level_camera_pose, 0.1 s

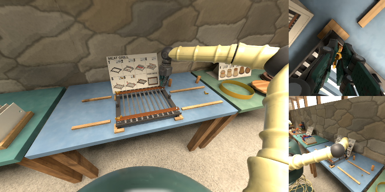R 150 426 647, 0 100 0, 64 0 -77, 11. Base. Head 0 41. Camera 523, 0 65 76, 100 0 0
R538606412500600500564500423011 B500500500 E500500

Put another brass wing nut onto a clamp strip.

R538607412500600500564500423000 E499500
